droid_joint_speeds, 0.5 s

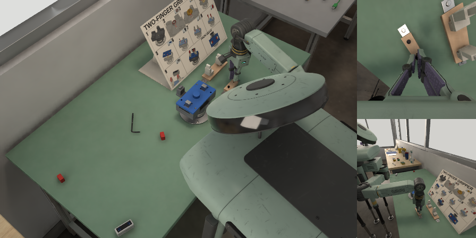R joints 102 101 -82 97 -79 96 -75, 541 -413 52, 0 -1 -100, 95 -32 0, 4. Torso joints 610. Base. Camera -106 454 1173, 45 -39 -80, -65 -76 0

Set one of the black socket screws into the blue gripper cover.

[-0.03, 0.19, 0.26, 0.19, 0.27, 0.16, 0.15, 1.00, 0.000, 0.000, 0.000, 0.000]
